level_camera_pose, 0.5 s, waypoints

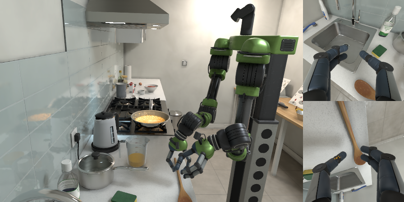R 151 598 881, 8 94 -32, 98 -14 -17, 34, tips 0 -26 146, 12 25 147, -12 24 146. L 121 449 656, -74 50 -45, -47 9 88, 28, tips 0 23 145, 12 -22 147, -12 -22 146. Base. Camera 685, 1 29 96, 100 -3 0
R538650470508594468598486483034t500500500i500500500m500500500 L530612414426550455453509588028t500500500i500500500m500500500 B500500500

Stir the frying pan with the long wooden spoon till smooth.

R540655467506600500600494501034
